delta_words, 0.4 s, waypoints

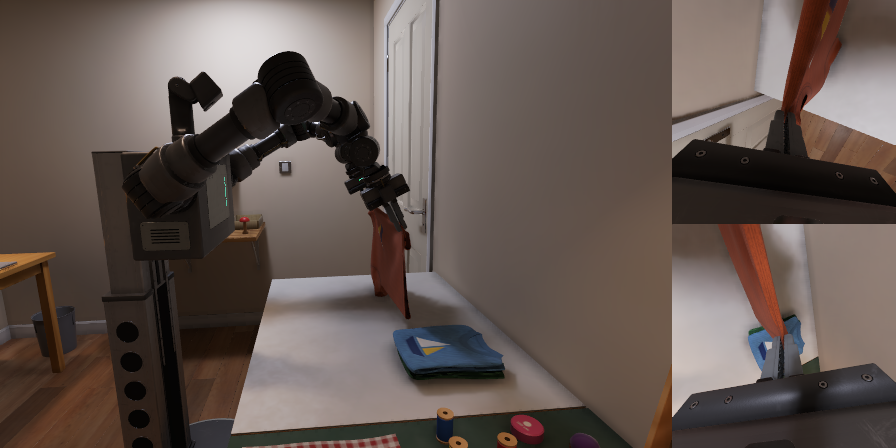R 160 178 929, 43 90 3, 90 -43 7, 4. L 128 179 1322, 43 90 4, -90 43 -7, 3. Base. Camera 468, 0 18 98, 100 2 0

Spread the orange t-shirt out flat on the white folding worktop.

R left 28 down 27 near 3 tipleft 1 open 1 L left 27 down 28 near 2 tipaway 0 close 3 B500500500
